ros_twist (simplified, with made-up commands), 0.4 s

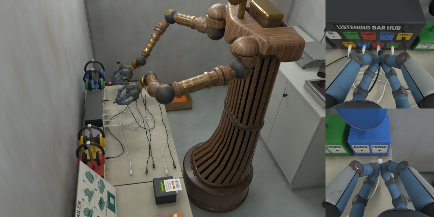R 814 -438 69, 80 0 -60, -42 -71 -57, 5, tips 0 -10 178, 10 1 177, 2 14 179, -12 -3 178. L 781 -74 148, 80 2 -60, 44 -70 57, 4, tips 0 11 178, 10 0 177, 2 -13 180, -13 3 178. Base. Camera 723 1539 1381, -12 -76 -63, -99 15 1

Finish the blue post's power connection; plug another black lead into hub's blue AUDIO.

right_twist: {linear: {x: 0.034, y: 0.001, z: -0.036}, angular: {x: 0.00, y: -0.02, z: 0.01}}
right_gripper: {position: 0.000}
right_thumb: {thumb_x: 0.000, thumb_y: -0.003, thumb_z: 0.003}
right_index: {index_x: 0.008, index_y: -0.002, index_z: 0.005}
right_middle: {middle_x: 0.000, middle_y: 0.005, middle_z: 0.003}
right_ring: {ring_x: -0.006, ring_y: 0.002, ring_z: 0.003}
left_twist: {linear: {x: 0.096, y: -0.053, z: -0.075}, angular: {x: 0.02, y: -0.01, z: -0.03}}
left_gripper: {position: 0.000}
left_thumb: {thumb_x: 0.000, thumb_y: 0.000, thumb_z: 0.000}
left_index: {index_x: 0.000, index_y: 0.000, index_z: 0.000}
left_middle: {middle_x: 0.000, middle_y: -0.002, middle_z: 0.002}
left_ring: {ring_x: 0.000, ring_y: 0.000, ring_z: 0.000}
cmd_vel: {linear: {x: 0.000, y: 0.000}, angular: {z: 0.000}}
